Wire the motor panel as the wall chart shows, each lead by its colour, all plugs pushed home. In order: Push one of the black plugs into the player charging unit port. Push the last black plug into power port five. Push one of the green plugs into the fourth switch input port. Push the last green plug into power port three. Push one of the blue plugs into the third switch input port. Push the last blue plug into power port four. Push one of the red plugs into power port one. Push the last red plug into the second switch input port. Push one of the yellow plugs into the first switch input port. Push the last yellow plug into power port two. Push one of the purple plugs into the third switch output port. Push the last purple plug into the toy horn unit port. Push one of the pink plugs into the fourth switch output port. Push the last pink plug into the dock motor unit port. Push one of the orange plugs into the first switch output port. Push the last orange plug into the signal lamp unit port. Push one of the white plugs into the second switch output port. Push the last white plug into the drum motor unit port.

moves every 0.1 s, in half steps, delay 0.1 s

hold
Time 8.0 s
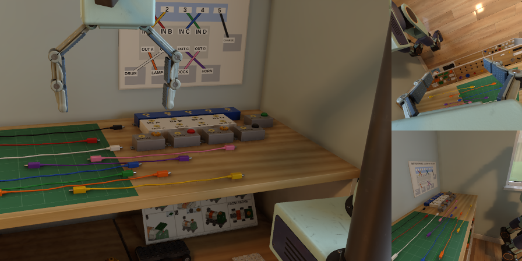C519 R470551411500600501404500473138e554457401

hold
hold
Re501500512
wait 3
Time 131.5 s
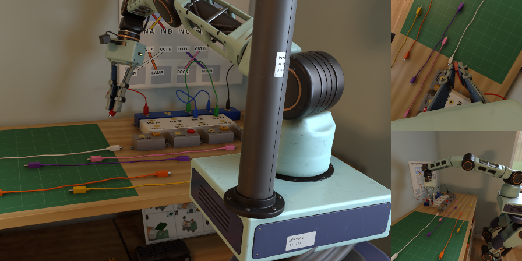C519 R448595565488596474410500543012e487514501

R554490521530484488500
R558500522531484486500
R561504521533482486500
R561508519532482488500
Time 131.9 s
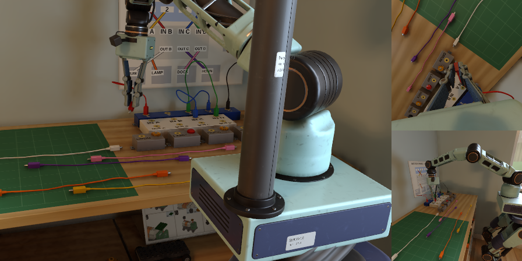C519 R460594569499600497405500531012e483502489

R564510518532482490500
R563512520531482492500
R561512519533482493500e496464453
R561512521533484493500
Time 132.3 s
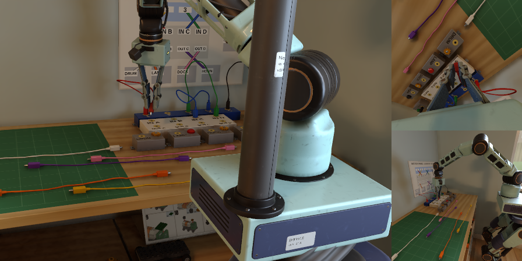C519 R474596574503598521401500517012e482492479

R554514523533484495500
R551518527534484497500
R541522530534482497500
R532524534534482499500
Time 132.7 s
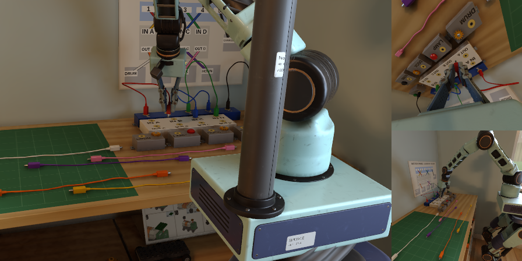C519 R485600579502589545400500503012e486486476

R520524539531484500500
R512520545529486502500
R503514551522488502500
R498510553518490503500
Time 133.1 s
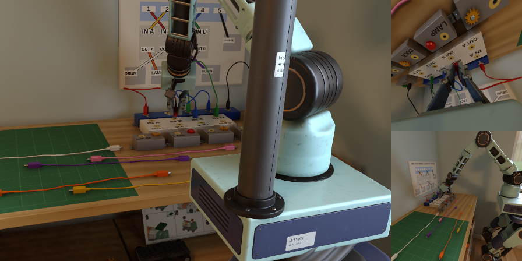C519 R488604589496578562400501492012e500483487

R494508552512494501500
R493508546508496502500
R495504532
R498502520
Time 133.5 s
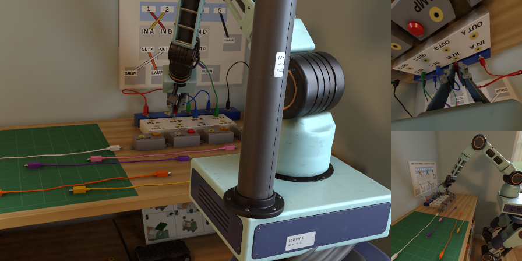C519 R487606598493574567401501489012e504487495

R497500510
R499502504
R499500502
hold
